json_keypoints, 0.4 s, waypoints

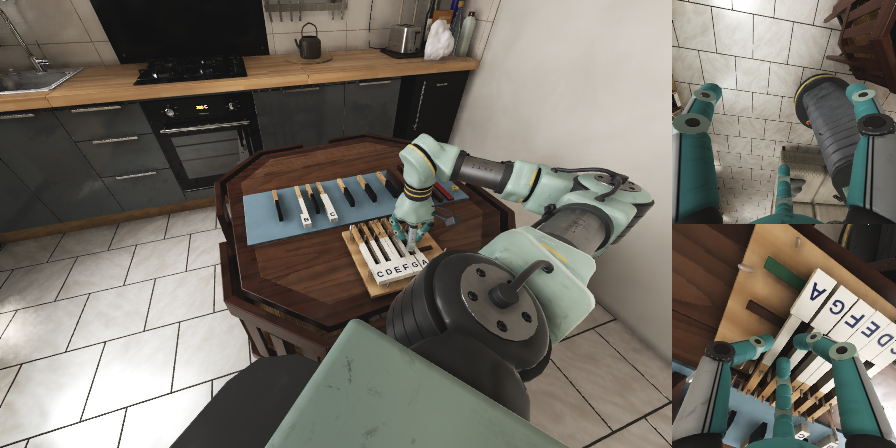R 175 -571 798, -6 -4 -100, 61 79 -7, 26, tips 0 -22 146, 18 10 146, -18 9 146. L 523 136 1081, 0 0 -100, 0 -100 0, 142, tips 0 82 147, 71 -41 147, -71 -41 147. Base. Head -56 43. Camera 70 -71 1297, 41 -61 -68, -83 -56 0
{"right": {"points": [181.9, -565.4, 917.9, 160.7, -588.7, 799.9, 188.5, -552.6, 796.6], "thumb": [0.0, -21.9, 146.3], "index": [18.2, 10.2, 146.4], "middle": [-17.6, 9.1, 145.6]}, "left": {"points": [523.5, 136.3, 1200.9, 523.3, 55.3, 1080.9, 523.3, 217.4, 1080.9], "thumb": [0.0, 82.0, 146.6], "index": [71.1, -41.1, 146.5], "middle": [-71.1, -41.1, 146.5]}, "base": [0.0, 0.0, 0.000], "head": [-0.978, 0.749]}

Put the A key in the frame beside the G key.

{"right": {"points": [185.2, -564.7, 929.0, 162.6, -589.7, 811.1, 193.0, -550.1, 807.5], "thumb": [0.0, -21.7, 146.2], "index": [19.0, 10.7, 146.7], "middle": [-21.9, 13.1, 147.8]}, "left": {"points": [523.9, 136.2, 1200.7, 523.7, 55.1, 1080.8, 523.7, 217.2, 1080.6]}, "base": [-0.2, -0.1, 0.000]}
